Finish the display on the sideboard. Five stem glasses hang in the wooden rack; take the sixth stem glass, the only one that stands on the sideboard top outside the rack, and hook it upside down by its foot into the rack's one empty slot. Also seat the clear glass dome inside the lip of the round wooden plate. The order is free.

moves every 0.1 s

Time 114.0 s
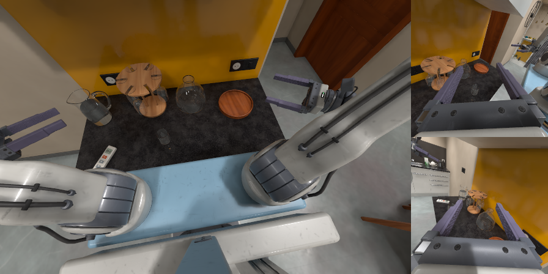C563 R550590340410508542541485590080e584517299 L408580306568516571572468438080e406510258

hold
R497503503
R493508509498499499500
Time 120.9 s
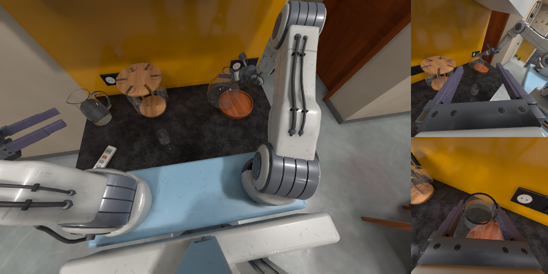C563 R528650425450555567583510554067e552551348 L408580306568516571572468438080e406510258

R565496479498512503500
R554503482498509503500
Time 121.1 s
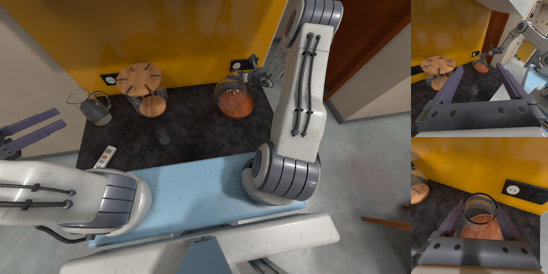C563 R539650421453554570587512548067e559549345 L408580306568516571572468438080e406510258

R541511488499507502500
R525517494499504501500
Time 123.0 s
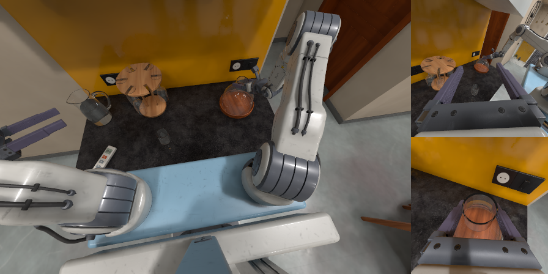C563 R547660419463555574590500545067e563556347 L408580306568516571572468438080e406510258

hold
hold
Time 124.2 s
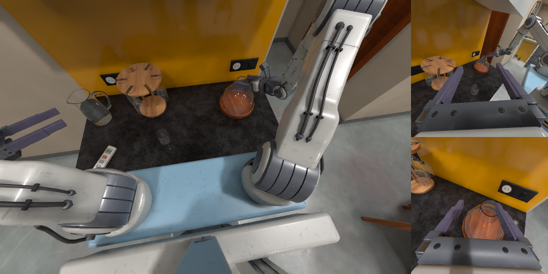C563 R543640402451549572583501556075e567539338 L408580306568516571572468438080e406510259

R446501461506478509500
R443512461505478509495
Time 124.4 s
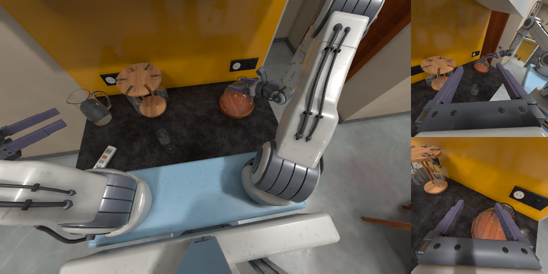C563 R534641395440543567575502566070e567540338 L408580306568516571572468438080e406510258

R442521462504478509500
R443528462503478509500
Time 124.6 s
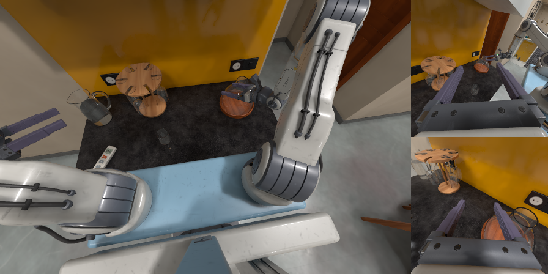C563 R524644389430539560566504575070e566545341 L408580306568516571572468438080e406510258

R445532463502478508500
R446534464502479508496
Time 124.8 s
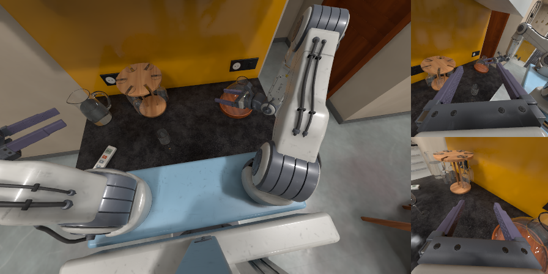C563 R515650383421535551556506582066e564552345 L408580306568516571572468438080e406510258

R447536464502480508500
R448537463502481507500
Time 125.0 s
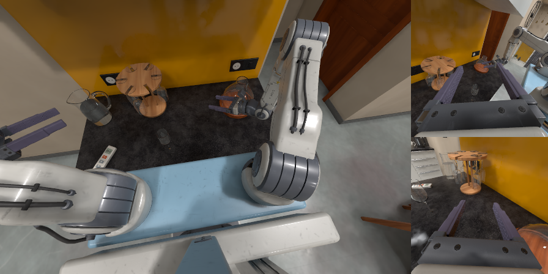C563 R506656377414530542546508588066e561561349 L408580306568516571572468438080e406510258

R449537462502482507500
R450537461502482507496
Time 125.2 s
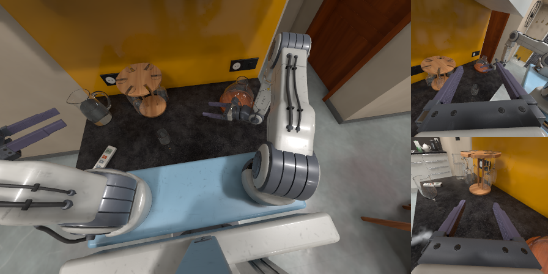C563 R497662371409526533536508593062e557569351 L408580306568516571572468438080e406510258

R451537460502482507500
R452536459502482506500
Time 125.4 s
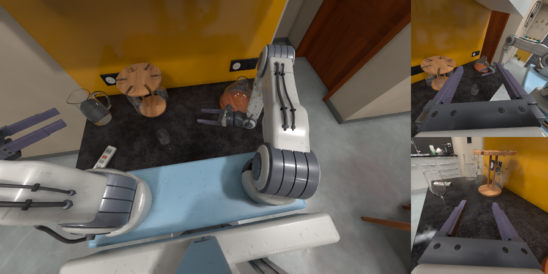C563 R489668364405522524526508596062e552578353 L408580306568516571572468438080e406510258

R452535458503482506500
R452533457503482506496
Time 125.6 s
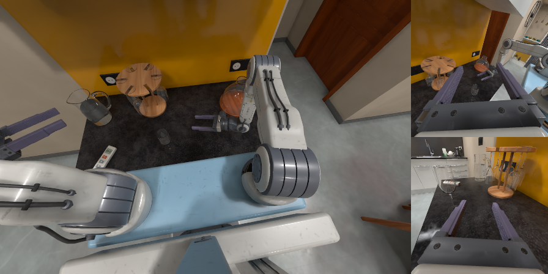C563 R481674357403519514516507598058e545587354 L408580306568516571572468438080e406510258

R452533456504481506500
R453530455505481506500
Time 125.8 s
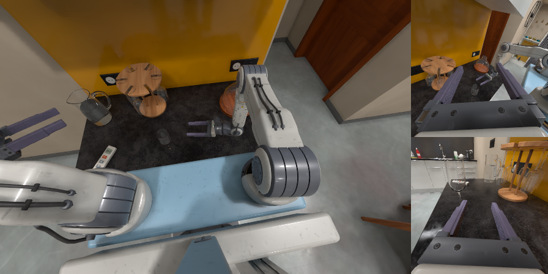C563 R473679350401515504505506600058e538595353 L408580306568516571572468438080e406510258

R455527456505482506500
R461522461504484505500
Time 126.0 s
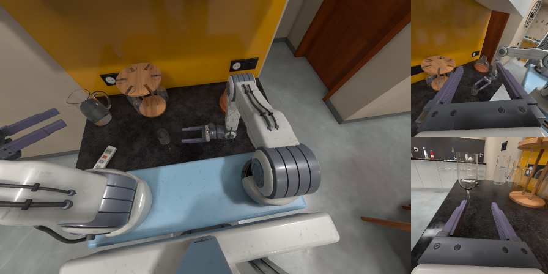C563 R466684343401511494494503600058e530602351 L408580306568516571572468438080e406510258

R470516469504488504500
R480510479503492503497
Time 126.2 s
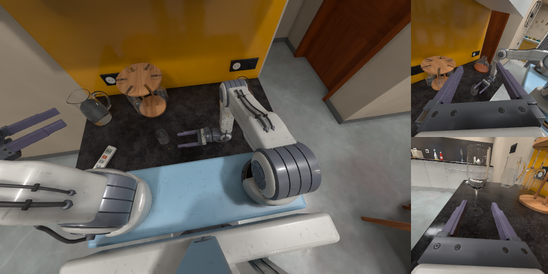C563 R461686338401509487487500599058e524606348 L408580306568516571572468438080e406510258

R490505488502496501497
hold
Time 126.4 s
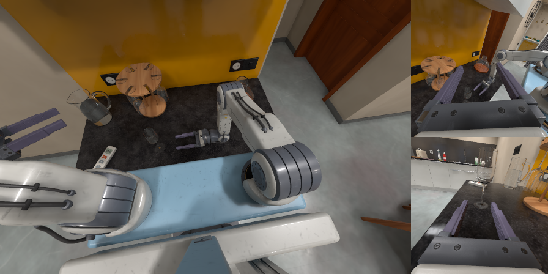C563 R459687336402509485485499599055e522608347 L408580306568516571572468438080e406510258

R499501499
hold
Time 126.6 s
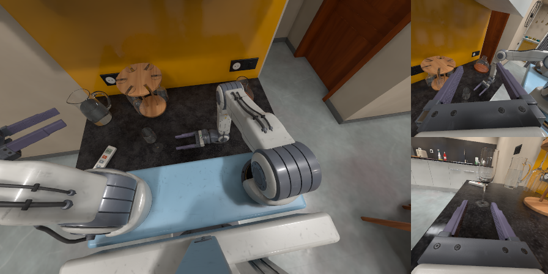C563 R459687336402509485485499599055e522608347 L408580306568516571572468438080e406510258

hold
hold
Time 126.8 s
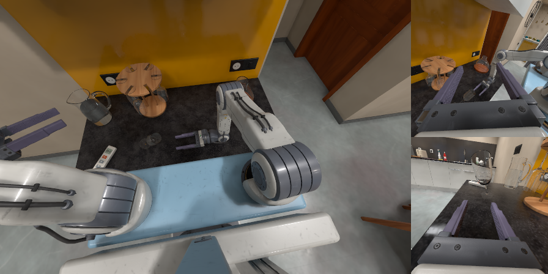C563 R459687336402509485485499599055e522608347 L408580306568516571572468438080e406510258

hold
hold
